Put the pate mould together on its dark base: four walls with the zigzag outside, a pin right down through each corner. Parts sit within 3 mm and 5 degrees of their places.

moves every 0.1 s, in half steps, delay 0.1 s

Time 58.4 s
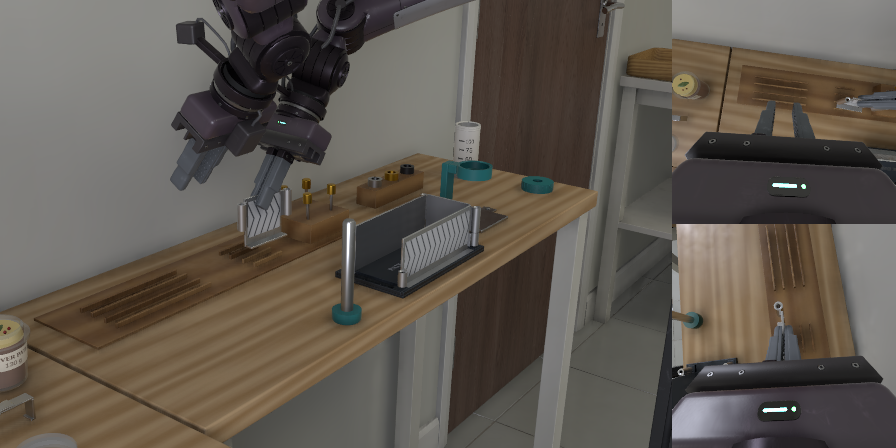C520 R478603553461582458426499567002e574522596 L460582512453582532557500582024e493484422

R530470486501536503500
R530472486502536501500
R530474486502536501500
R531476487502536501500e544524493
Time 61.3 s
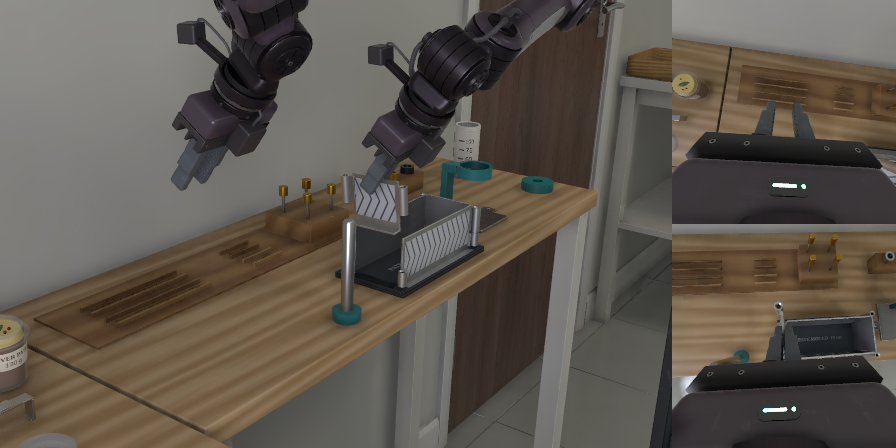C520 R515591538460582540560490580002e586533591 L461582511453582532557500582024e493484422

R502542501503500495500
R502550501506500492500
R501550498506500492500
R501546498505500494500
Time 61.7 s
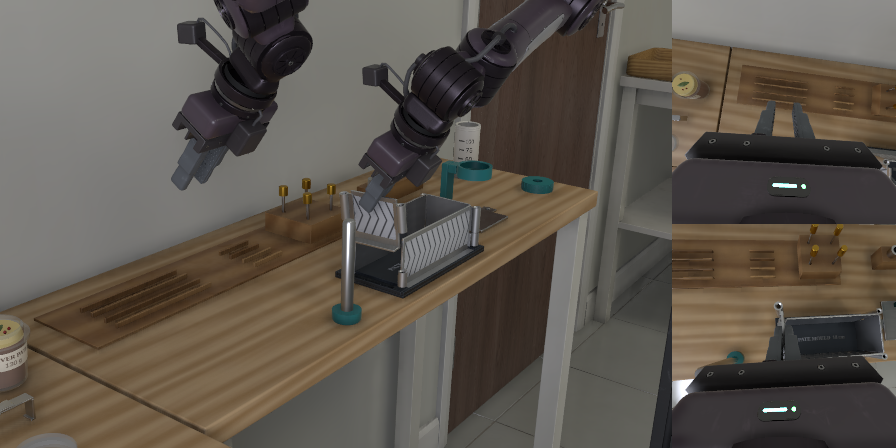C520 R515599538463583542559486579002e586534587 L461582512453582532557500582024e493484422

R501538498503500495500
R504526502
R505516503
R505512503
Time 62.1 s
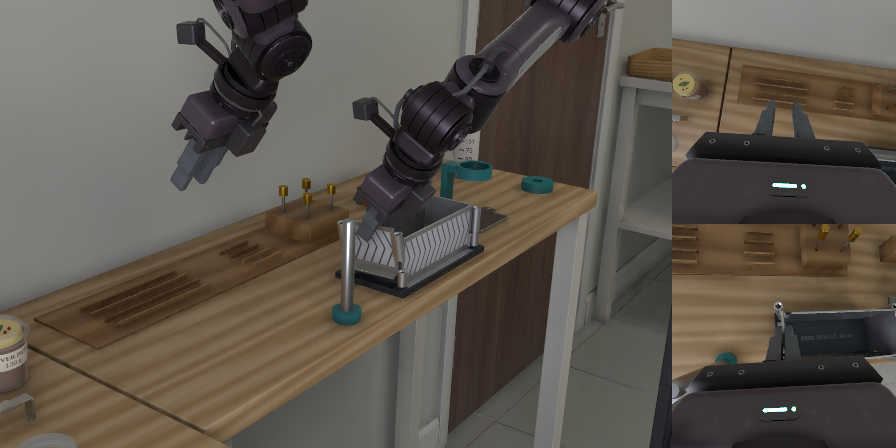C520 R515608538467583545559481579002e585536582 L460582511453582532557500582024e493484422

R504510502
R502504501
R499500502
R498500504
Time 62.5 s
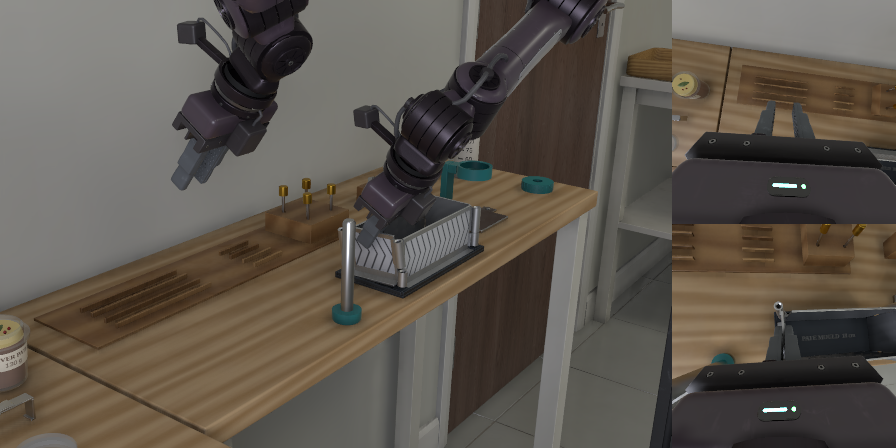C520 R515610538467583545559481579002e585536582 L461582511453582532557500582024e493484422

R499500502502500501500
R502502501504498504500
R504502500506498510500
R504502497
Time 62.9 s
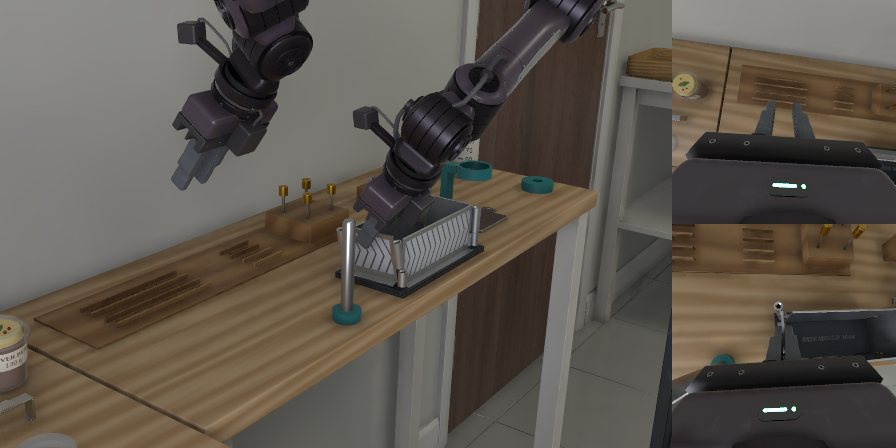C520 R515610538465582546558480579002e584535582 L461582511453582532557500582024e493484422

R502500496501500503500
R502500496
R501498498499500502500
R504500502490500506500
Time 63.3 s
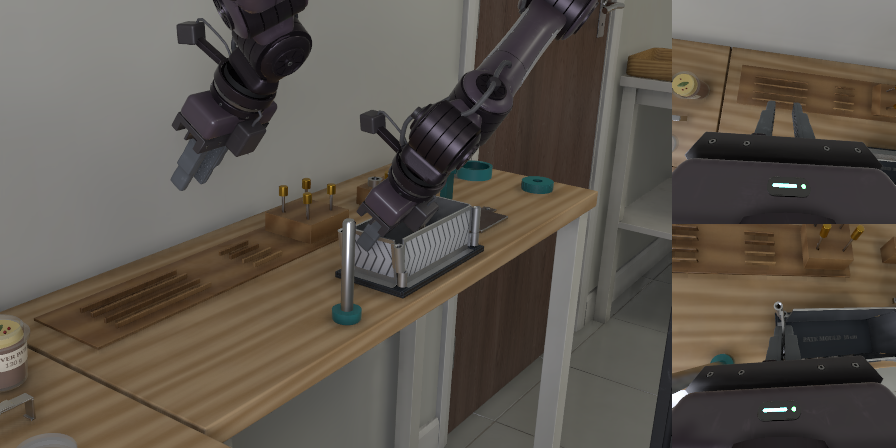C520 R515611538463580548559481578002e582535582 L460582512453582532557500582024e493484422

R506502505482500513500
R510504507479500514500e524498537
R509506509480500512500e527500531
R506506505487500507500
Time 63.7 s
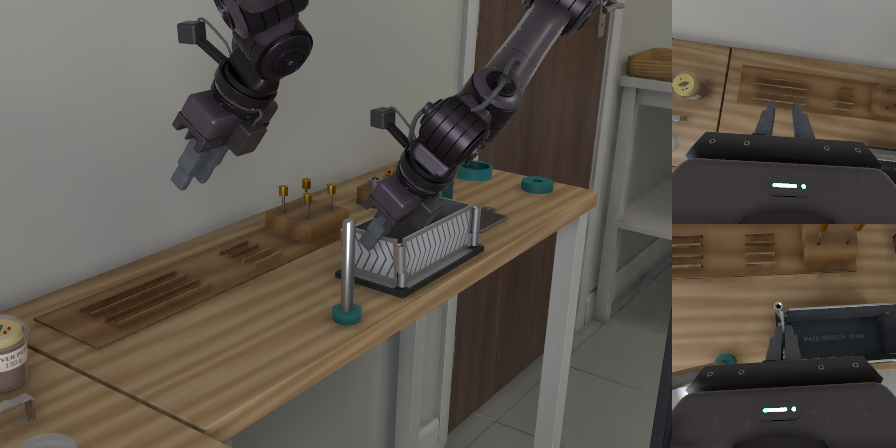C520 R516611539457581539560494580002e585534588 L461582512453582532557500582024e493484422

R504504502496500503500
R503504499
hold
R502498501
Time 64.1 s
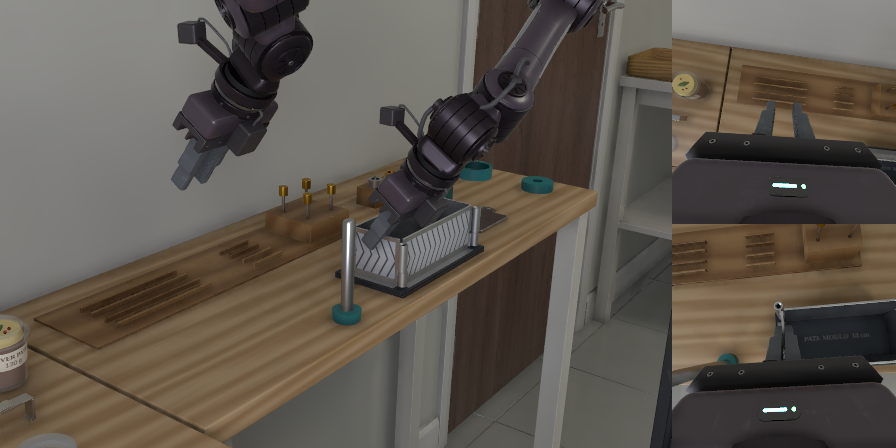C520 R516611539453581535560500580002e587533590 L461582511453582532557500582024e493484422

hold
hold
hold
hold
hold
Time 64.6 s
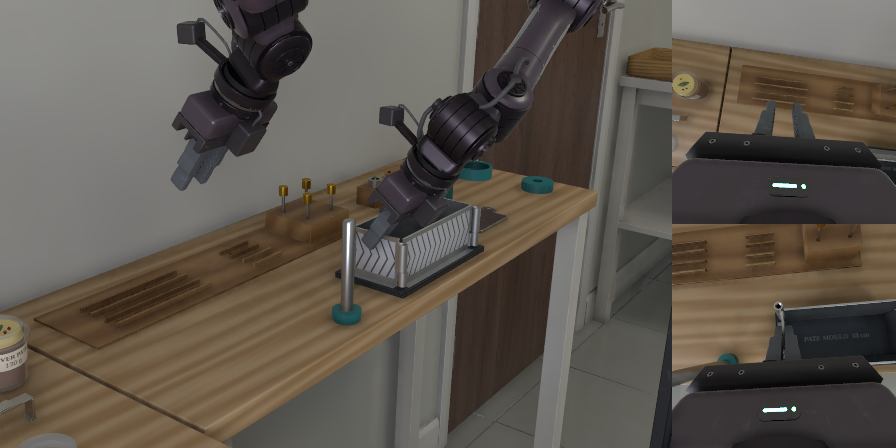C520 R516611540454581535560500580002e587533591 L461582511453582532557500582024e493484422

hold
hold
R503498499500500500522
hold
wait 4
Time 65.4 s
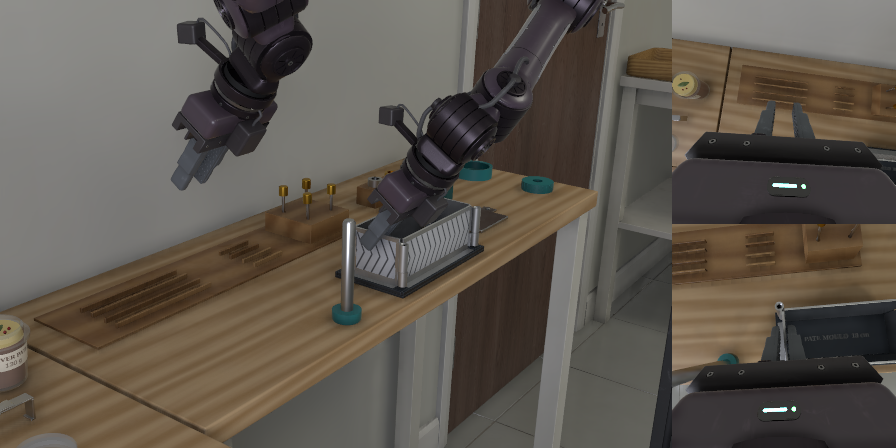C520 R516611539454582535560500580018e587534590 L461582511453582532557500582024e493484422

R504500502
hold
hold
hold
hold
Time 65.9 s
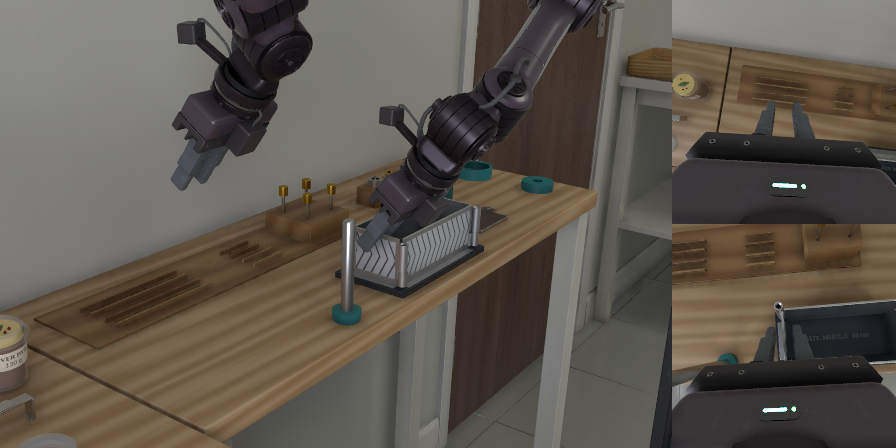C520 R516611540454582535560500580024e587534591 L461582511453582532557500582024e493484422

R502478501
R500456504500498500506
R497438519500494500500
R493432537500488500500
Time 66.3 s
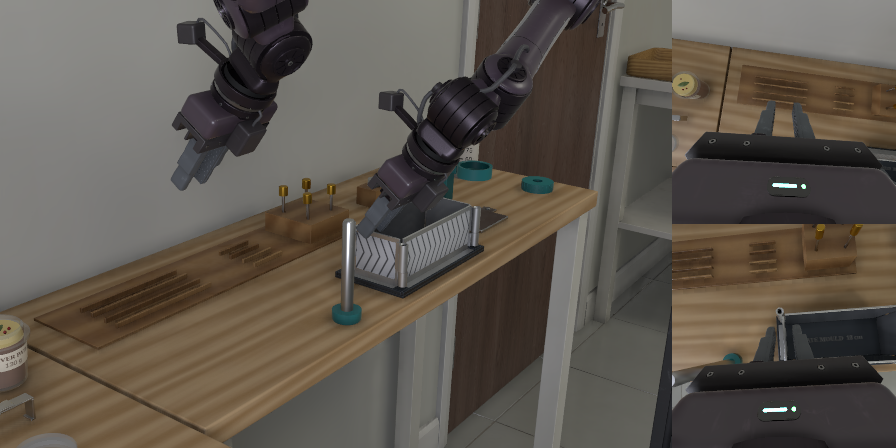C520 R516605540453582534559500581024e588533593 L460582511453582532557500582024e493484422

R486450560500480500500
R480474580500474500500
R478492588500472500500
R478502589500472500500
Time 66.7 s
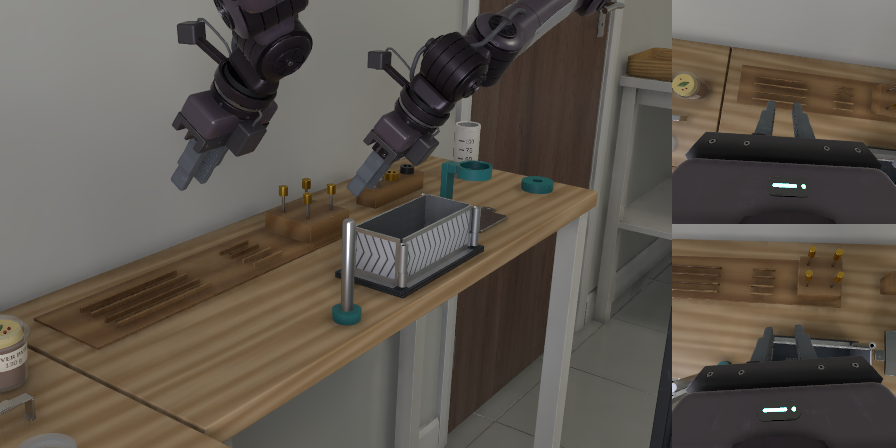C520 R512596555449582526545500589030e597529604 L461582512453582532557500582024e493484422

R478508588500472500500
R478508588498470499500e542482528
R478508588498472499500e529480526
R481510582500474500500
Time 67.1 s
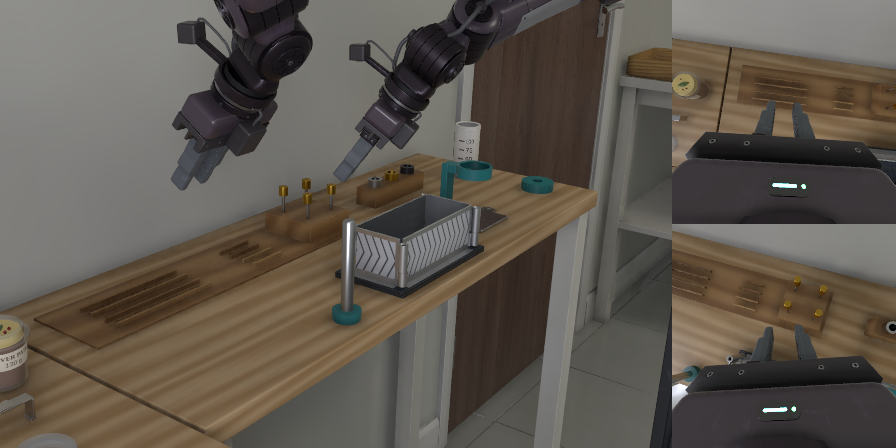C520 R506598574445582514525500597030e608525612 L461582511453582532557500582024e493484422

R485510566499478502500
R488512550499484502500
R494514530500490500500
R499512515500496500500
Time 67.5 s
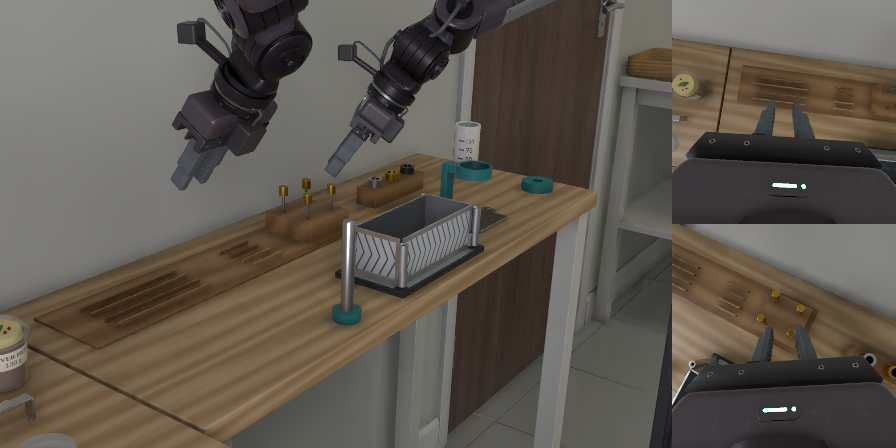C520 R503601588443582505510500600030e610520617 L461582512453582532557500582024e493484422

R503508504500498500500
R504506502
R503502499
hold
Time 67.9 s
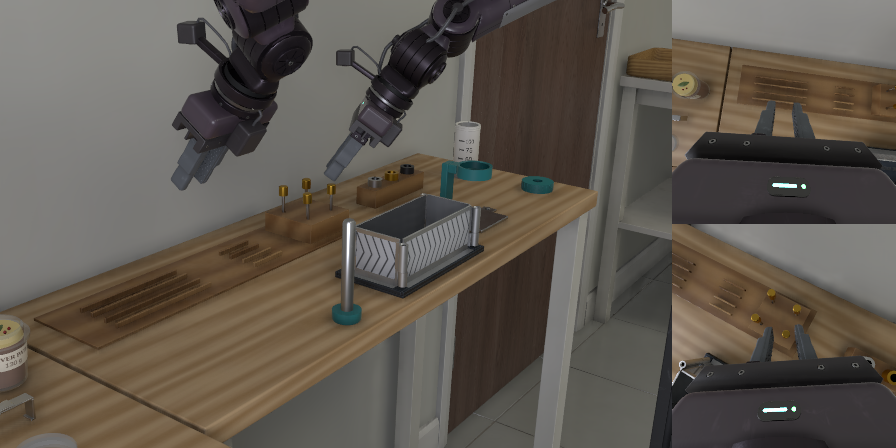C520 R502603589443582504508500600030e610520617 L461582511453582532557500582024e493484422

hold
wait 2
R497510501
R494520504502500501500
R495524502
